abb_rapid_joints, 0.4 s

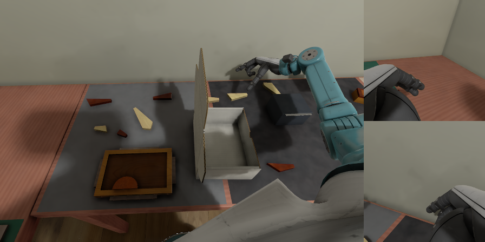R joints 24 46 17 62 84 -68 -6, 523 -513 98, 21 68 -71, 96 -29 0, 72, tips 15 -12 123, 16 105 124, 6 44 79. L joints -40 30 46 133 65 -41 52, 359 421 159, 58 -58 -57, -71 -71 0, 96, tips 15 12 123, 21 -106 124, 4 -106 125. Torso joints 304. Base. Head -27 53. Camera 136 -34 552, 54 -28 -79, -46 -89 0
T_ROB_R: MoveAbsJ [23.7,46.2,17.3,62.4,84.3,-67.7,-5.8], vmax, fine, tool0;
T_ROB_R: g_MoveTo 71.9;
T_ROB_R: Set_thumb [15.2,-12.2,123.0];
T_ROB_R: Set_index [15.6,105.1,124.0];
T_ROB_R: Set_middle [6.2,44.3,79.2];
T_ROB_L: MoveAbsJ [-39.5,29.7,46.4,132.6,64.9,-40.6,52.2], vmax, fine, tool0;
T_ROB_L: g_MoveTo 96.0;
T_ROB_L: Set_thumb [15.2,12.0,123.1];
T_ROB_L: Set_index [21.2,-105.6,124.2];
T_ROB_L: Set_middle [4.1,-106.2,125.3];
Set_torso [304.4];
Set_base [0.0,0.0,0.0];
Set_head [-27.3,52.6];

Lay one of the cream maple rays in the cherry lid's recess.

T_ROB_R: MoveAbsJ [23.3,46.5,16.9,62.2,83.3,-67.0,-6.8], vmax, fine, tool0;
T_ROB_R: g_MoveTo 59.0;
T_ROB_R: Set_thumb [15.2,-2.3,124.0];
T_ROB_R: Set_index [15.5,95.5,124.8];
T_ROB_R: Set_middle [5.7,43.3,75.0];
Set_base [-0.1,0.0,0.0];
